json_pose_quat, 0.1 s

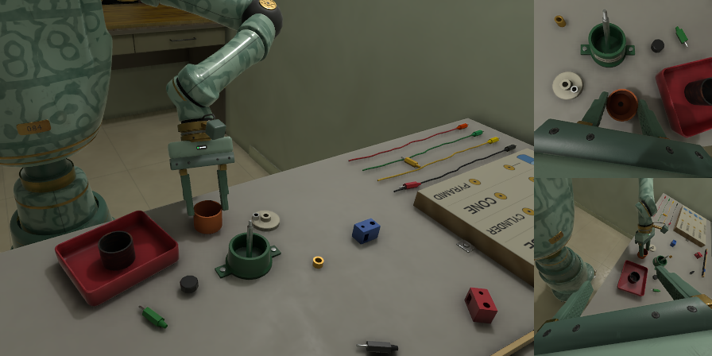R 435 -84 294, -19 72 -66, 72 56 41, 110. L 482 234 48, 48 -11 -87, -25 -97 -1, 51. Base. Camera 1016 7 484, -70 46 -54, 52 85 5
{"right": {"position": [0.435, -0.084, 0.294], "rotation": [0.241, -0.331, -0.850, -0.332], "gripper": 0.110}, "left": {"position": [0.482, 0.234, 0.048], "rotation": [0.026, 0.959, -0.121, 0.256], "gripper": 0.051}, "base": [0.000, 0.000, 0.000]}

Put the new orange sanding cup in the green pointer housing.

{"left": {"position": [0.483, 0.234, 0.078], "rotation": [0.027, 0.958, -0.122, 0.257], "gripper": 0.048}}
